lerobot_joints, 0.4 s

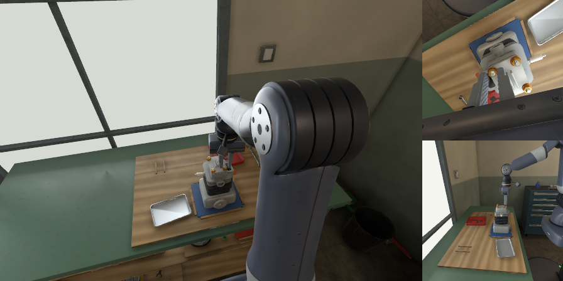R joints 4 23 90 0 68 5, 468 -27 244, -1 0 -100, 16 99 0, 18. Torso joints 543. Base. Camera 23 133 758, 73 -18 -65, -24 -97 0
{"j1.pos": 4.0, "j2.pos": 22.6, "j3.pos": 90.4, "j4.pos": 0.1, "j5.pos": 67.5, "j6.pos": 4.9, "grip.pos": 16, "t1.pos": 543.3, "forward.pos": 0.0, "left.pos": 0.0, "turn_left.pos": 0.0}

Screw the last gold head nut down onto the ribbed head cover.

{"j1.pos": 3.9, "j2.pos": 23.1, "j3.pos": 91.2, "j4.pos": -0.1, "j5.pos": 66.1, "j6.pos": -50.4, "grip.pos": 16, "t1.pos": 543.3, "forward.pos": 0.0, "left.pos": 0.0, "turn_left.pos": 0.0}
